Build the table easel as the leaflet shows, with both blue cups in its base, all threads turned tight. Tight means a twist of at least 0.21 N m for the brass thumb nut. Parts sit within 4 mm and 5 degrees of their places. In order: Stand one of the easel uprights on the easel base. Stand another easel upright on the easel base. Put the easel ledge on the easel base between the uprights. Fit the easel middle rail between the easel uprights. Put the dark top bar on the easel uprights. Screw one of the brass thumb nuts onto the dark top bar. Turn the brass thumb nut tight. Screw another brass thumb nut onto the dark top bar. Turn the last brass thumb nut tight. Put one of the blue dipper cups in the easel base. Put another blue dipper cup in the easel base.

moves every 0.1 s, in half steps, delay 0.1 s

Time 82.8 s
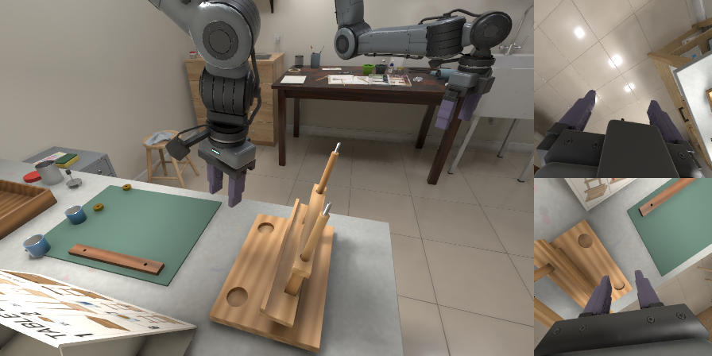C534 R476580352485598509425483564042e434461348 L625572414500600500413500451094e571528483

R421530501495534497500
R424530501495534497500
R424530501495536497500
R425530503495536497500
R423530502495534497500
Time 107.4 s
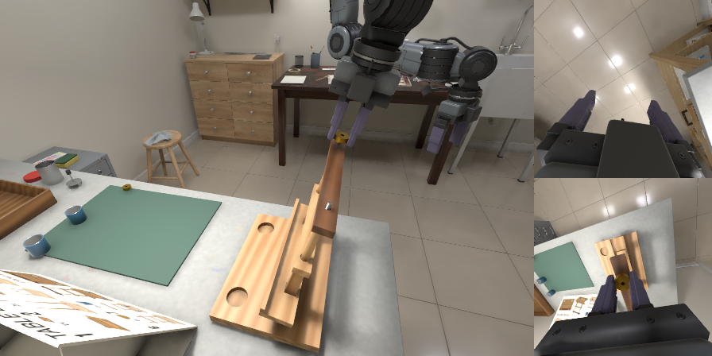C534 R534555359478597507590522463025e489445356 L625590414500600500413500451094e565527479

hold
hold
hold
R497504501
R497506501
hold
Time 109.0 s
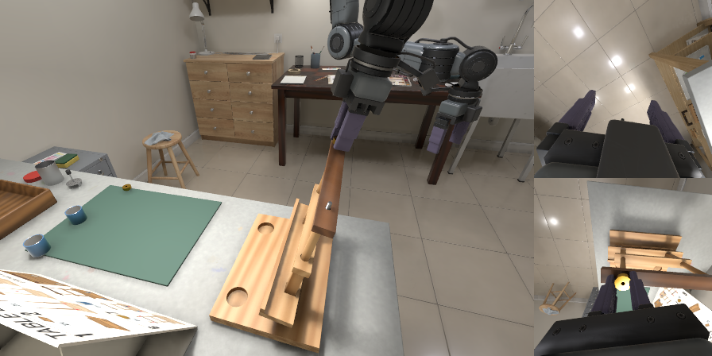C534 R534557359478597507486504401025e487450355 L625590414500600500413500451094e565528479

R499504502475600507500e497504501
R497504501475600507500e502498501
R498504499475602507500e502498501
R498504499477602508500e502502501
R497504501478600506500e497502498
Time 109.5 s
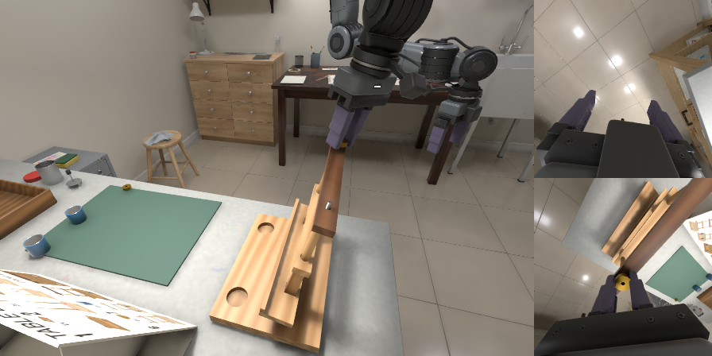C534 R534557359478597507408481466025e488450355 L625590414500600500413500451094e565528479

R497504501475600507500e500500500
R497504501475600507500e498508499
R499504502477602508500e499502502
R498504499477602508500e503500502
R498504499477600508500e499502502
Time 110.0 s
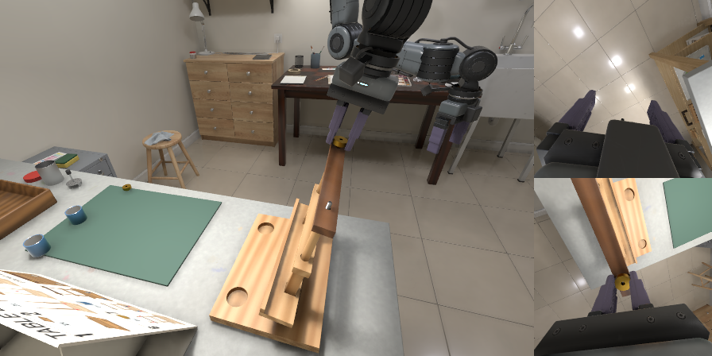C534 R534557359478597507423478560025e488450355 L625590414500600500413500451094e565527479

R497504501476602505500e497504496
R497504501475602507500e498504499
R499504502477600508500e501500503
R499504502477600508500e503502502
R497504501476600505500e499500497
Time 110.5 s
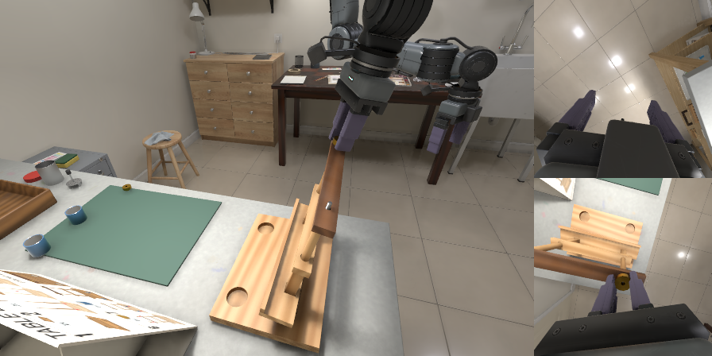C534 R534557359478597507508495600025e488450355 L625590414500600500413500451094e565527479

R497504501476602505500e497504496
R498504499477602508500
R498504499477600508500
R497504501478594506500e490522497
R497504501486558504500
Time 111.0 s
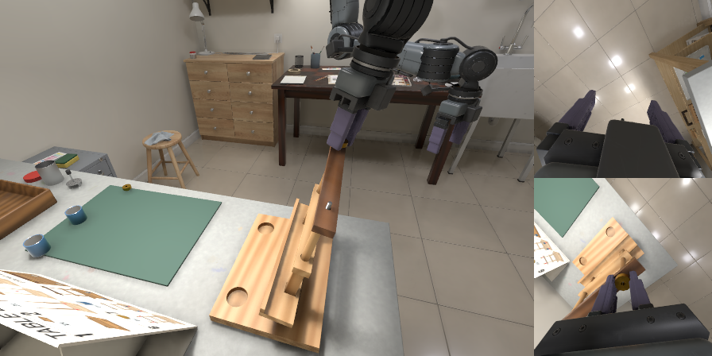C534 R534557359478597507581514558025e486453355 L625590414500600500413500451094e565528479

R498504499495520502500
hold
hold
R497504501500500500512
hold
hold
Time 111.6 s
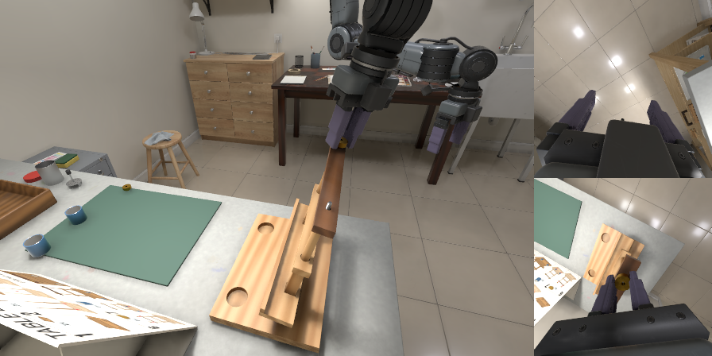C534 R534557359478597507592518534025e486454354 L625590414500600500413500451094e565528479

hold
R500502500
hold
R500500500501492498500
R500500500509454496500
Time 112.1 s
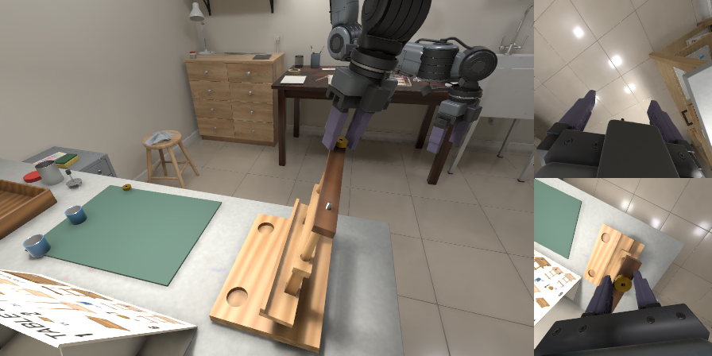C534 R534557359478597507591518536037e485454354 L625590414500600500413500451094e565528479

R500498500519416495500
R502498501524400495500e515472506
R501500498525396493500
R501500498523394492500
R500500500523394492500e513472505
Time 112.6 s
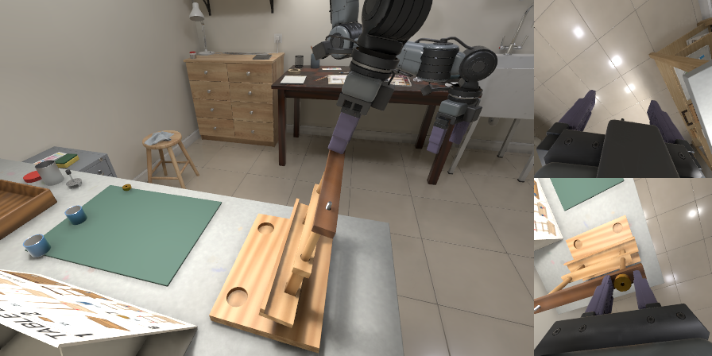C534 R534557359478597506525499597037e488448355 L625590414500600500413500451094e565527479

R501500503525396493500
R500500500525396493500e508488502
R498500499523394492500
R500500500523394492500e503494499
R502498501525396493500e501502498
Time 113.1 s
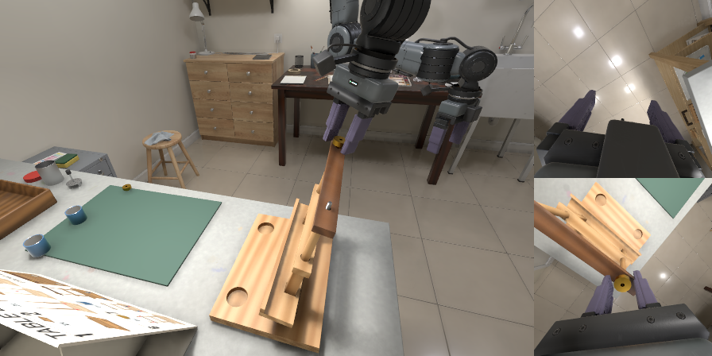C534 R534557359478597506439481577037e490444356 L625590414500600500413500451094e565527479

R500500500525396493500e498504499
R500500500523394492500e499502497
R500500500523396492500e499502497
R500500500525396493500
R500500500525394493500e503500499
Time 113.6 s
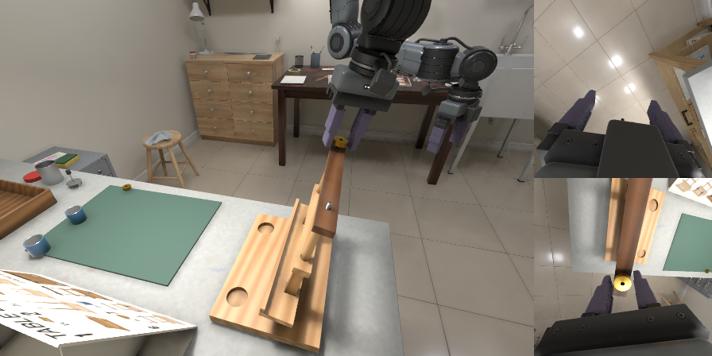C534 R534557359478597507406481474037e491444356 L625590414500600500413500451094e565527479

R500498500523394492500e497502496
R498500499523396492500e498498499
R501500498523396492500e499502497
R500500500523394492500e498500499
R499500502525394493500e502498501
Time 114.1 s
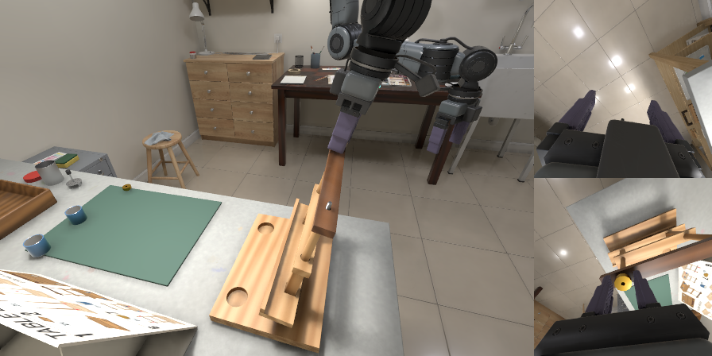C534 R534557359478597507464498407037e490444356 L625590414500600500413500451094e565528479

R500500500525396493500e503498499
R500500500523396492500e498500499
R500500500523394492500e498502499
R500500500525394493500e501502498
R500500500522402494500e503498499
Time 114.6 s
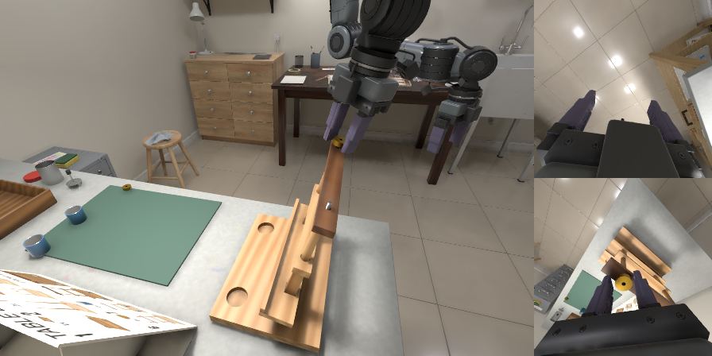C534 R534557359478597507560519423037e490444356 L625590414500600500413500451094e565527479

R500498500514440496500
R500500500
R500502500500498500500
hold
R500500500500500500492
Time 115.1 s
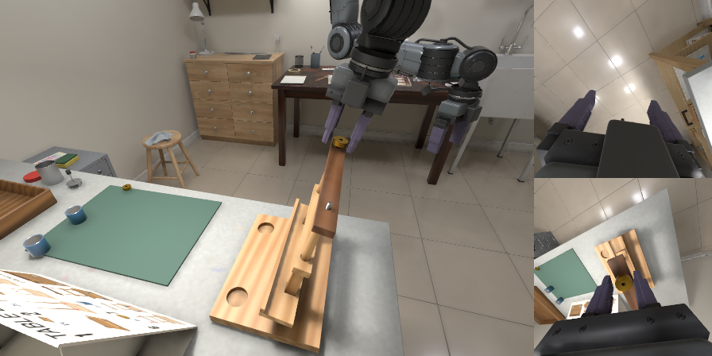C534 R534557359478597507585522451037e491443356 L625590414500600500413500451094e565528479

hold
hold
hold
R500500500500500500492
hold
R500500500500500500492
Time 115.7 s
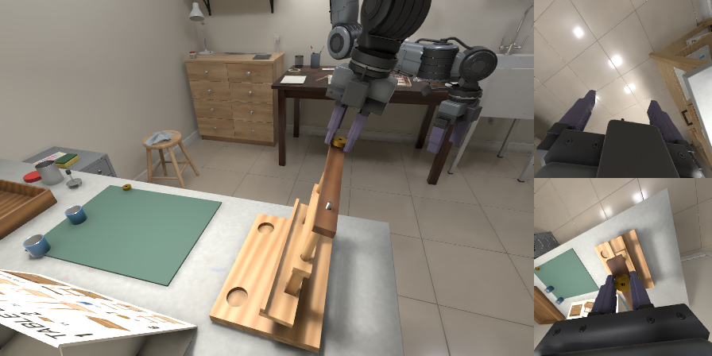C534 R534557359478597507585522452026e491443356 L625590414500600500413500451094e565528479

hold
R500500500497508501492
R500500500489546503500
R500500500481586505500
R500500500478602506500
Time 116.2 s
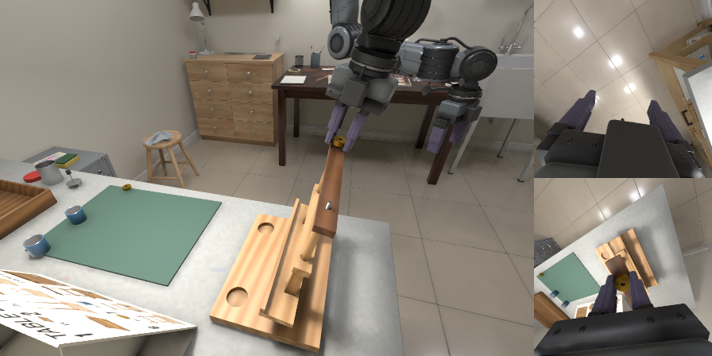C534 R534557359478597507576521438025e490444356 L625590414500600500413500451094e565528479

R500500500477604508500
R500500500475604507500
R500500500475604507500e497510498
R500500500477604508500e503496502
R500500500477604508500e502498501
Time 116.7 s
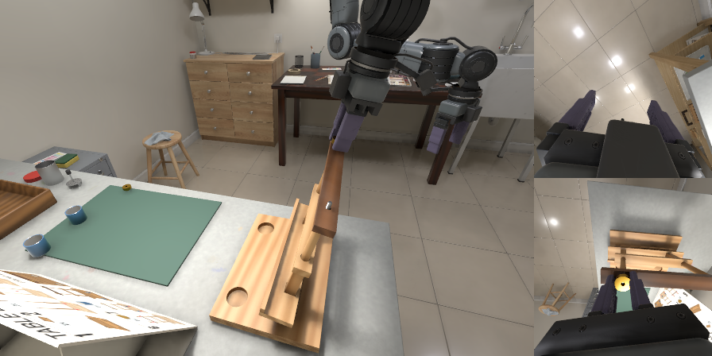C534 R534557359478597507486504401025e487451355 L625590414500600500413500451094e565528479

R500500500475606507500e500496500
R500500500475606507500e500498500
R500500500477606508500e502498501
R500500500477604508500
R500500500477604508500e500504500
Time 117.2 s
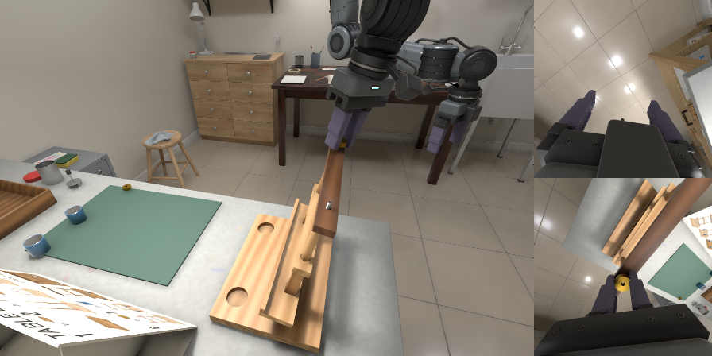C534 R534557359479597507410483461025e487450355 L625590414500600500413500451094e565528479

R500500500477606508500e503492502
R500500500477606508500e504500500
R499500502477606508500e504496500
R499500502477606508500
R500500500477606508500e500504500
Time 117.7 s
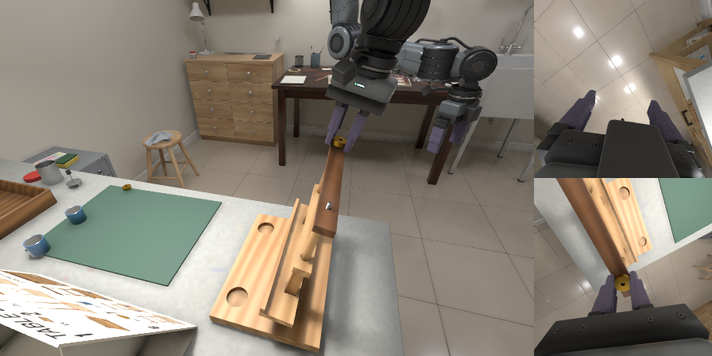C534 R534557359479597507423479560025e487450355 L625590414500600500413500451094e565528479

R500500500477606508500e502500501
R500500500477604508500e503496502
R500500500477604508500e503496502
R500500500477604508500e502502501
R499498502477606508500e500500500
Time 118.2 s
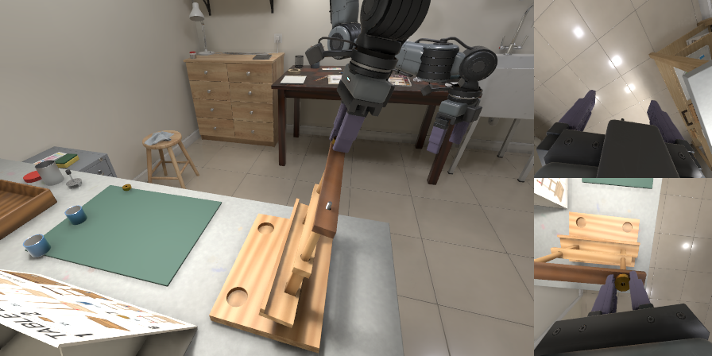C534 R534557359478597506522499597025e487450355 L625590414500600500413500451094e565527479

R499498502477606508500e498504499
R500500500477606508500
R500500500478598506500
R500500500486560504500
R500500500496520503500
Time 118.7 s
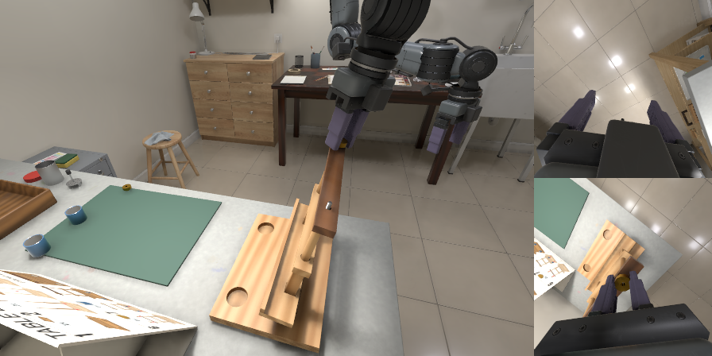C534 R534557359478597506591518537025e485454354 L625590414500600500413500451094e565528479

R500500500500504500500
hold
hold
R500500500500500500512
hold
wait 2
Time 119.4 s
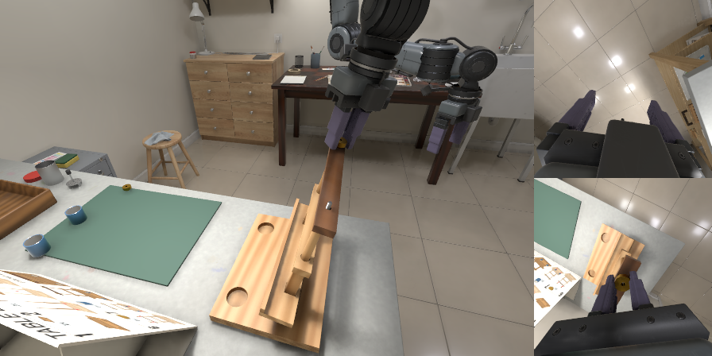C534 R534557359478597506592518533025e485454354 L625590414500600500413500451094e565528479

hold
hold
R500500500503492499500
R500500500511454497500e508480502
R500498500519414495500
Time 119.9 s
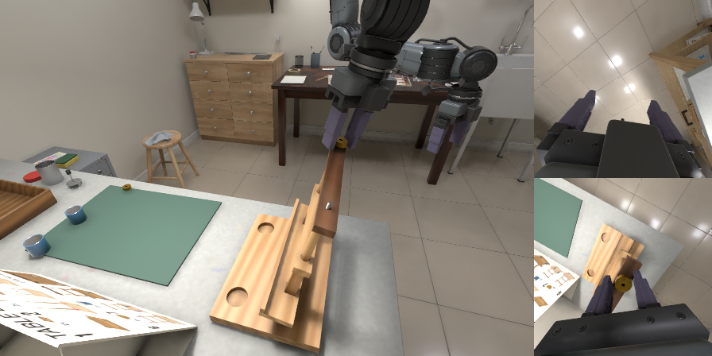C534 R534557359478597507590517541037e485454354 L625590414500600500413500451094e565528479

R501498498522398494500
R500500500523396492500
R500500500525396493500e513474505
R500500500525396493500
R502500501523394492500
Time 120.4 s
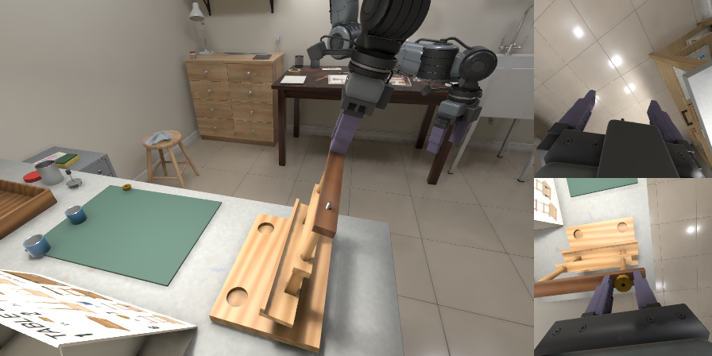C534 R534557359478597507516497599037e489447355 L625590414500600500413500451094e565527479

R500500500523394492500e508486502
R498500499525396493500e501500498
R500498500525396493500e500500500
R500500500523396492500e500498500
R500500500523396492500e498502499
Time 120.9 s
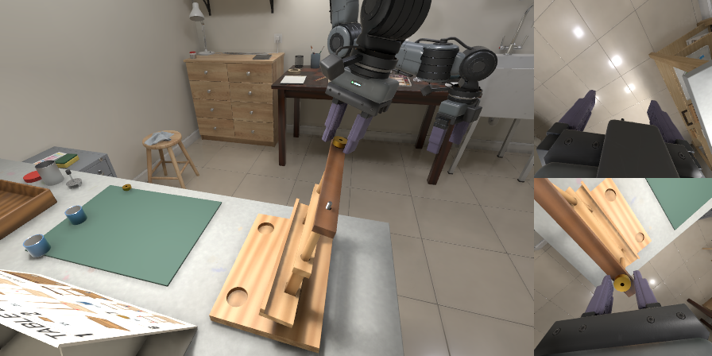C534 R534557359478597507418478553037e490444356 L625590414500600500413500451094e565528479

R500500500523396492500
R500500500523394492500e501498498
R501498498523394492500e497506496
R500500500525394493500e501504498
R500500500523396492500e500498500
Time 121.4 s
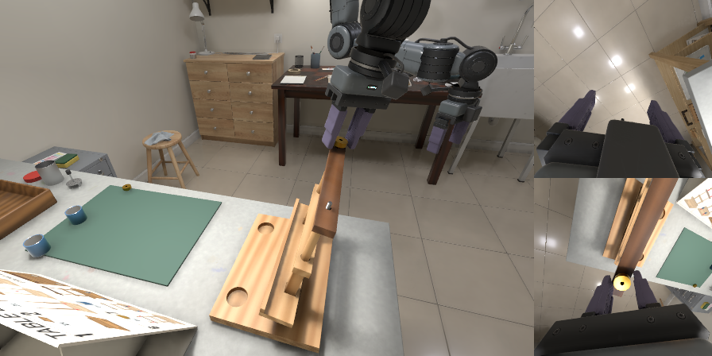C534 R534557359478597507413484454037e490444356 L625590414500600500413500451094e565527478

R500500500523396492500e502498501 Le501504503
R500500500523394492500e501498498
R499500502525394493500e499504497
R500500500524396495500e504500500
R501500498523396492500e502500501 Le500502500
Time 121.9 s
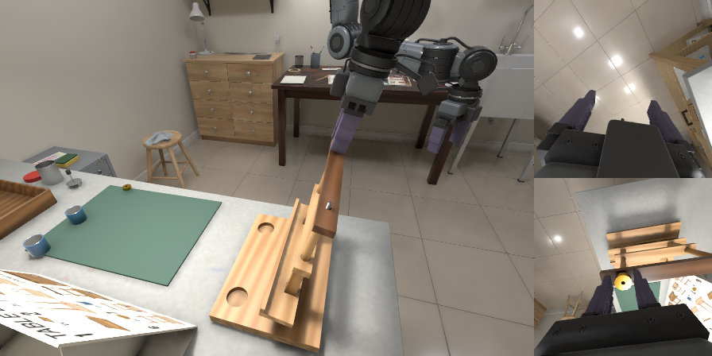C534 R534557359478597507493506400037e490444356 L625590414500600500413500451094e565529479

R500498500523394492500e499498497
R499500497523396492500e502494501
R500502500525396493500e502500501
R502500501522402494500
R500500500514440496500
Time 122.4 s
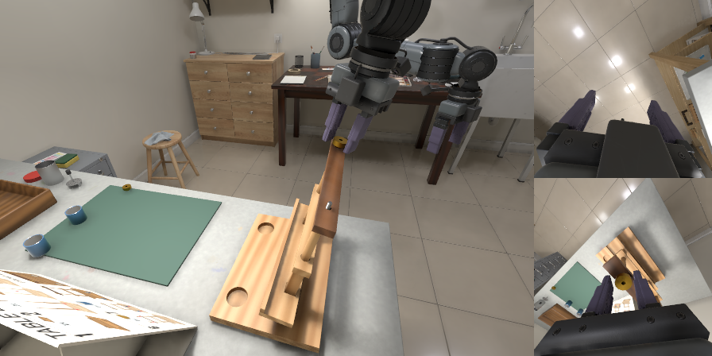C534 R534557359478597507574521436037e490443356 L625590414500600500413500451094e565527479

R500500500505480498500
hold
R500500500
R500500500500500500492
hold
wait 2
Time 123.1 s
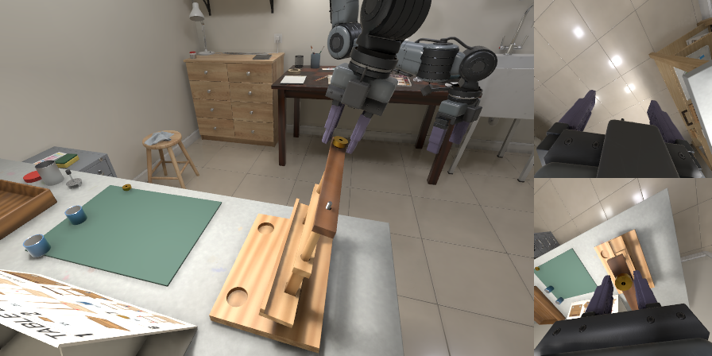C534 R534557359478597507585522452037e491442357 L625590414500600500413500451094e565527479

R500498500500500500492
hold
R500500500500500500492
hold
R502500501497508501492
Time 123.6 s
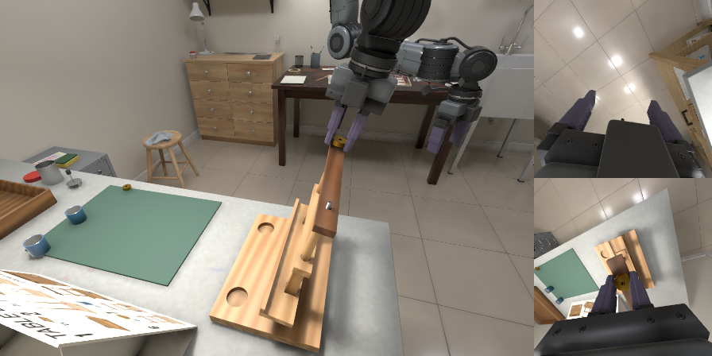C534 R534557359478597507585522452026e491442357 L625590414500600500413500451094e565527479

R502500501489546503500
R500500500481584505500
R500500500478602506500
R500500500475606507500
R500500500475604507500
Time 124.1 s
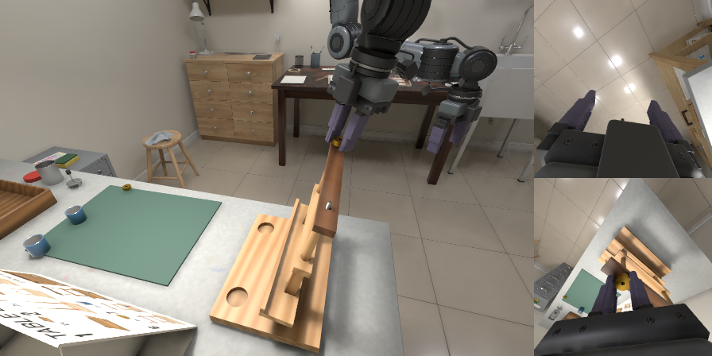C534 R534557359478597507546516412025e489446356 L625590414500600500413500451094e565527479

R500500500477604508500e492516498
R499500497477606508500e496504500
R500500500475606507500e500498500
R500500500475604507500
R500500500477604508500e500504500
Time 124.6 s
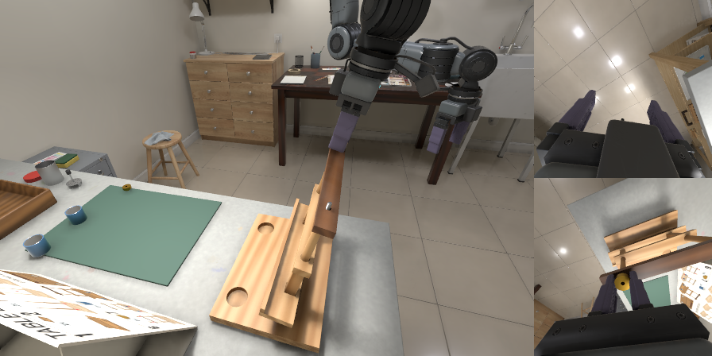C534 R534557359479597507440492420025e486451355 L625590414500600500413500451094e565527479

R500500500477606508500e506494501
R500500500477604508500e502498501
R499498502477604508500e504494500
R499498502477606508500e504496500
R500500500477606508500e504502500
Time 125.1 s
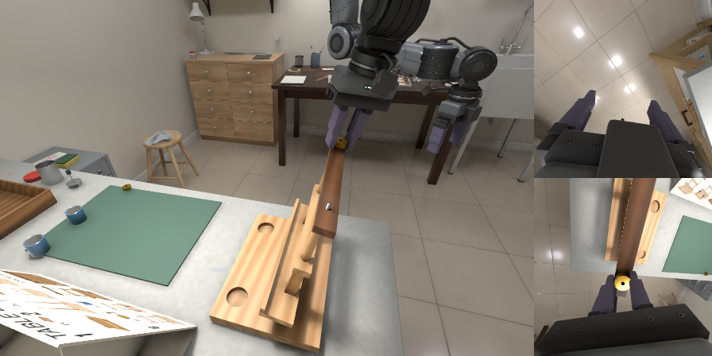C534 R534557359479598506403478512025e487450355 L625590414500600500413500451094e565527479

R500500500477606508500e500506500
R500498500477604508500e500504500
R500498500477606508500e504500500
R500500500477606508500e502502501
R500500500477606508500e503496502
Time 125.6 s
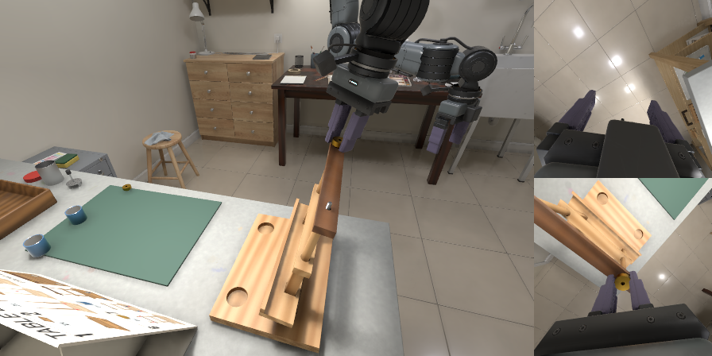C534 R534557359479597506463486592025e487451355 L625590414500600500413500451094e565528479

R500500500477606508500e503496502
R500498500477604508500e502500501
R499498502477604508500e500502500
R500498500477606508500e497502501
R500500500477606508500
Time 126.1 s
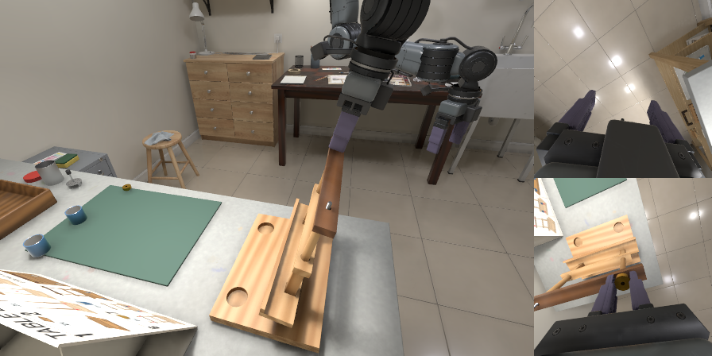C534 R534557359478597506550506586025e487450355 L625590414500600500413500451094e565528479

R500500500478598506500e492516498
R500500500486560504500
R500500500497520501500
hold
hold
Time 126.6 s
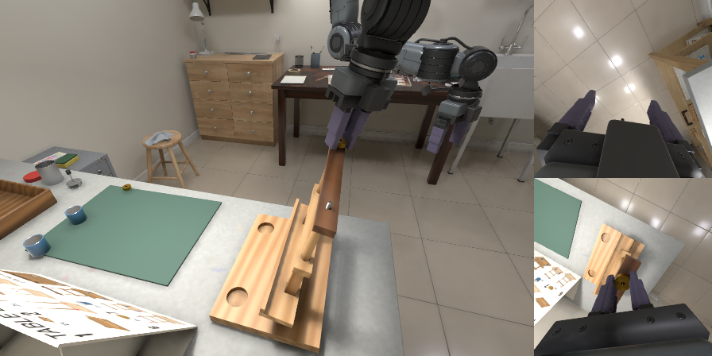C534 R534557359478597507592519534025e486453355 L625590414500600500413500451094e565527479

R500498500500500500512
hold
hold
hold
R500500500
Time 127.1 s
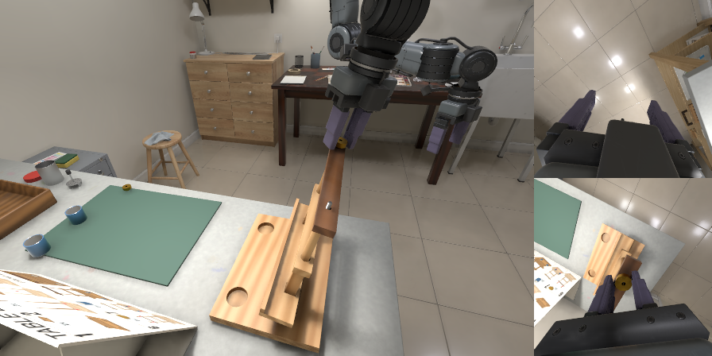C534 R534557359478597506592518534037e486453354 L625590414500600500413500451094e565527479

hold
R500500500503492499500
R500500500511454497500
R500500500519416495500
R502500501523398492500e514472503
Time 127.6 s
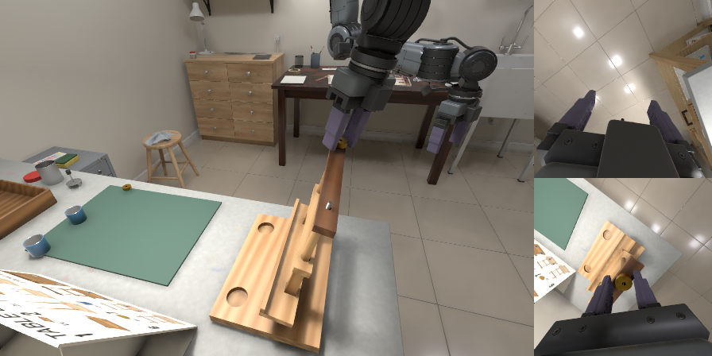C534 R534557359478597507576513564037e487451355 L625590414500600500413500451094e565527479

R500500500523394492500
R500500500523394492500
R500500500525396493500
R500498500524396495500
R500498500523396492500e504490500
